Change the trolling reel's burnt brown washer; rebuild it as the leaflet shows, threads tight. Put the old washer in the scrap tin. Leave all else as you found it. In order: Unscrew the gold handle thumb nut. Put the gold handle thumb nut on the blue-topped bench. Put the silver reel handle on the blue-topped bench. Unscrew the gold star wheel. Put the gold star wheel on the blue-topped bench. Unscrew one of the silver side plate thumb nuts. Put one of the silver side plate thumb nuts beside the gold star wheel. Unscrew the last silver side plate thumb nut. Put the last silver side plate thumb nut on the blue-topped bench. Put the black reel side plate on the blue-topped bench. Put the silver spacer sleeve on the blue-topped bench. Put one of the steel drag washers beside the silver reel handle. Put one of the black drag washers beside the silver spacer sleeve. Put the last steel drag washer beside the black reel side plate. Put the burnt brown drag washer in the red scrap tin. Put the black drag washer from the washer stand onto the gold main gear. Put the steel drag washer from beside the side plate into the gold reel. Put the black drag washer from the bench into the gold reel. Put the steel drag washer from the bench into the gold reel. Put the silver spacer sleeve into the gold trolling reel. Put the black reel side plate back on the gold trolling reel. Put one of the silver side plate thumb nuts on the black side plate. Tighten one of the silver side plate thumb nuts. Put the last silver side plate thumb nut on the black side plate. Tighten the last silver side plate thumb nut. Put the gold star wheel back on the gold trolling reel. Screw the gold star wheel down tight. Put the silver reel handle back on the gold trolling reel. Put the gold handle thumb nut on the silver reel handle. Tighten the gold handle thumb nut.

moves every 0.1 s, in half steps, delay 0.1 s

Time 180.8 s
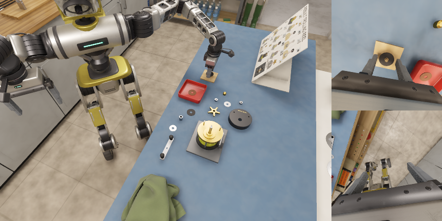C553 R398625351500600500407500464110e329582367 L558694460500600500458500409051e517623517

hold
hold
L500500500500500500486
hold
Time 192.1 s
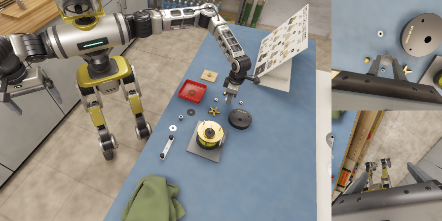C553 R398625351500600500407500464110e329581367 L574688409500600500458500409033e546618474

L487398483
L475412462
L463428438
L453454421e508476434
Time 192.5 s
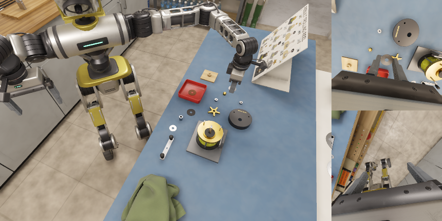C553 R398625351500600500407500464110e329581367 L571665405500600500459500409033e546616473

L446478411e504472430
L444492409
L444498409
L444500407
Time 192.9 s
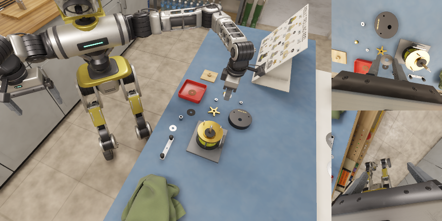C553 R398625351500600500407500464110e329582367 L560659386500600500459500409033e547610457

L444500407
L444500409
L447500415
L460502434
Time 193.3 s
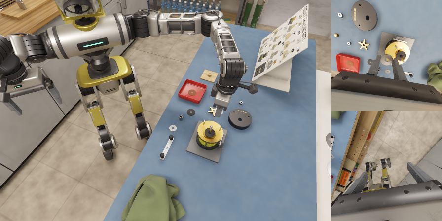C553 R398625351500600500407500464110e329582367 L547659365500600500459500409033e544608437

L474500455
L486500479
hold
hold
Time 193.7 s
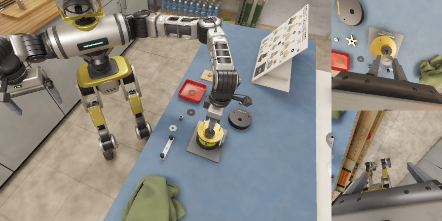C553 R398625351500600500407500464110e329582367 L541659355500600500459500409033e540608427

hold
hold
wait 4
L502508500
L502516500e500498500
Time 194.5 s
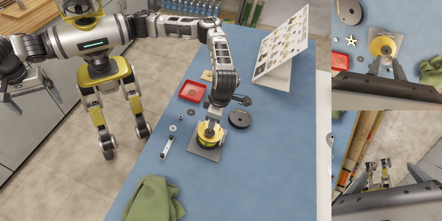C553 R398625351500600500407500464110e329582367 L541659355500600500458500409033e540608427

L500522500
L498520500
L500518502
L502516500
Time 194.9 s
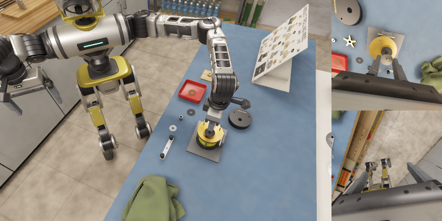C553 R398625351500600500407500464110e329582367 L541663355500600500458500409033e541609427

L500516500
L500518500
L500524500
L500530500
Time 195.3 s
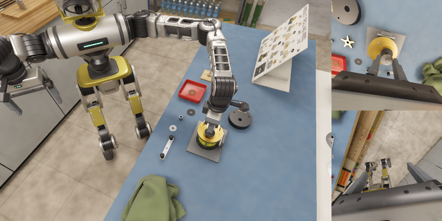C553 R398625351500600500407500464110e329582367 L541667355500600500458500409033e541610427

L500532500
L500532500
L500524500
L500516500
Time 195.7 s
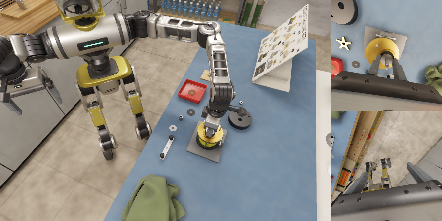C553 R398625351500600500407500464110e329582367 L541674355500600500458500409033e541613427

hold
hold
L500500500500500500510
L500500500500500500508
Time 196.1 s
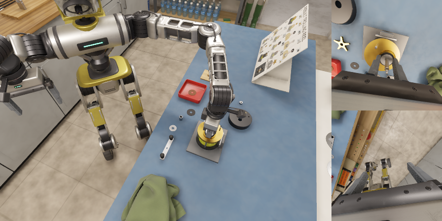C553 R398625351500600500407500464110e329582367 L541676355500600500458500409033e541614427

hold
hold
L500496500
L500478500
L500456500
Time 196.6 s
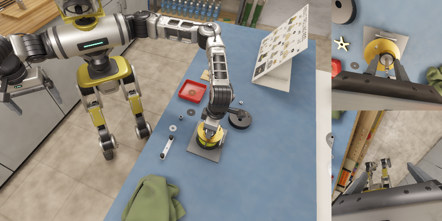C553 R398625351500600500407500464110e329582367 L541675355500600500458500409041e541614427

L500442500
L498438504500500500510e499470506
L494442518
L488448539
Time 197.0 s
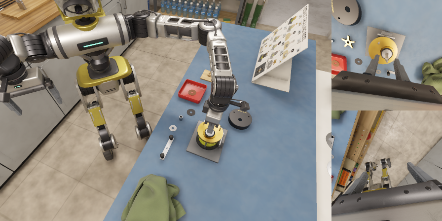C553 R398625351500600500407500464110e329581367 L541664355500600500458500409049e541609428

L480470566
L472490590
L469500602
L469506602
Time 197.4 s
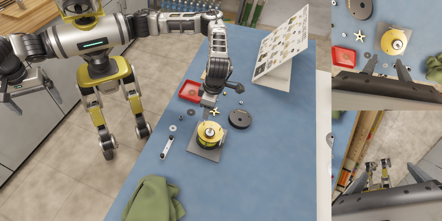C553 R398625351500600500407500464110e329581367 L536657369501600500459500409051e545607441

L469520598
L472538590
L478564570
L483586551
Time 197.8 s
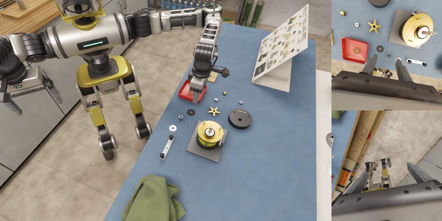C553 R398625351500600500407500464110e329581367 L530661391501600499459500409051e547612461

L491598529
L497598512
L500578502
Re500500502 L500552500e501502490
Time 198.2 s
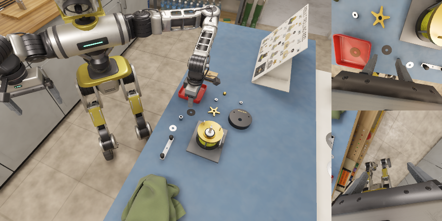C553 R398625351500600500407500464110e329581367 L527681398500600500459500409051e547617467

L500526500
hold
hold
hold
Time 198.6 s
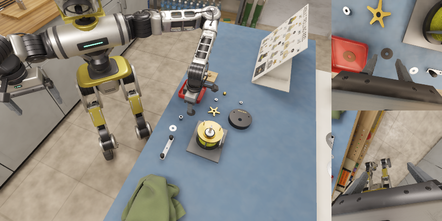C553 R398625351500600500407500464110e329581367 L528688398500600500459500409051e547617465

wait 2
L500518500
L500536500
L500542500
L500538500
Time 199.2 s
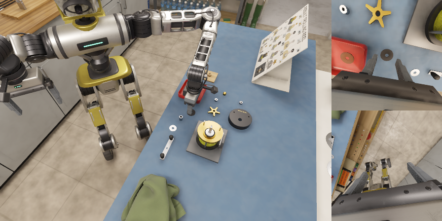C553 R398625351500600500407500464110e329581367 L527692398500600500458500409051e547618465

L500528500
L500516500
L500508500
hold
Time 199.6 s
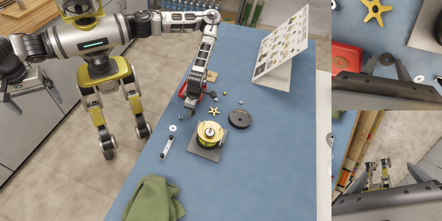C553 R398625351500600500407500464110e329581367 L527699398500600500458500409051e547619463

hold
L500502500500500500486
hold
L500502500
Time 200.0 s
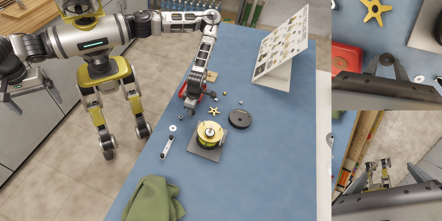C553 R398625351500600500407500464110e329581367 L527699398500600500458500409041e547619463

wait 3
L500478500
L500452500
L500426500
L500408500
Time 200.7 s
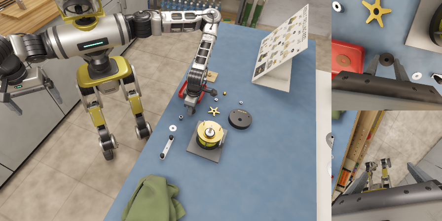C553 R398625351500600500407500464110e329581367 L528694398500600500458500409041e547619464

L500402496
L503404488
L509410469e501474470
L517420449
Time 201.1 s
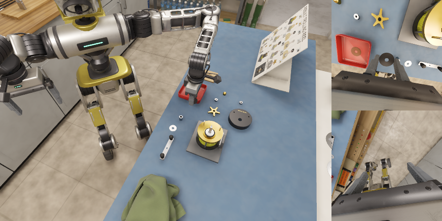C553 R398625351500600500407500464110e329581367 L528673397500600499459500409041e547615466

L523442428
L526466414
L529484406
L529496404
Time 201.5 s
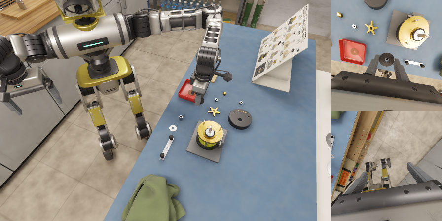C553 R398625351500600500407500464110e329581367 L532659382500600500459500409041e547610452

L529502406e479484416
L528502412
L524500432
L516502453
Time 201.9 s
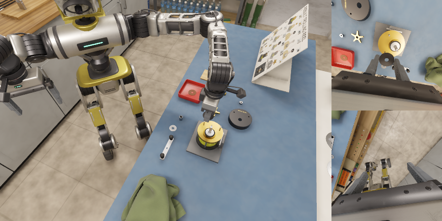C553 R398625351500600500407500464110e329581367 L539658361500600501459500409041e543607433

L508502477
hold
hold
hold
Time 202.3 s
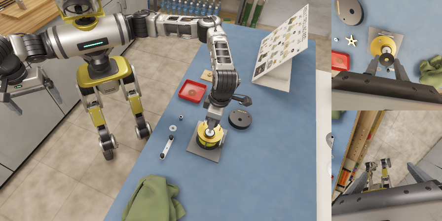C553 R398625351500600500407500464110e329581367 L541659355500600500458500409041e540607427

hold
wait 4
L500510500
L500518500
L502520500
